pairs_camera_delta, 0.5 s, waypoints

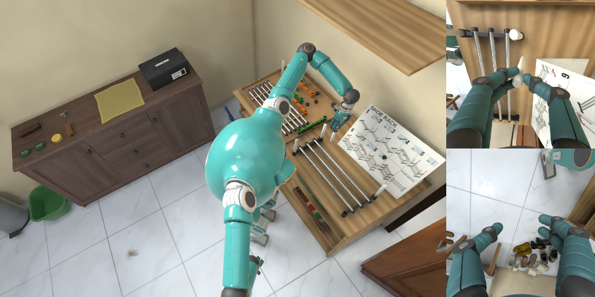R 156 626 1345, 14 51 85, 67 -68 30, 59, tips 0 -39 145, 12 37 146, -12 37 146. L 612 -111 1408, 7 56 83, 89 -40 20, 4, tips 0 11 145, 12 -10 146, -12 -11 146. Base. Camera 2115, -14 -53 -84

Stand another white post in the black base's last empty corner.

R: position x=+0 y=+0 z=+0 rotation rx=+0.1 ry=+0.0 rz=-0.1 grip=+1 thumb thumb_x=+0 thumb_y=+0 thumb_z=+0 index index_x=+0 index_y=+0 index_z=+0 middle middle_x=+0 middle_y=+0 middle_z=+0 | L: position x=-6 y=+168 z=-103 rotation rx=-0.2 ry=+0.0 rz=-0.1 grip=-4 thumb thumb_x=+0 thumb_y=-11 thumb_z=-5 index index_x=+0 index_y=+9 index_z=-4 middle middle_x=+0 middle_y=+9 middle_z=-3 | base forward=+0 left=+0 turn_left=+0.0
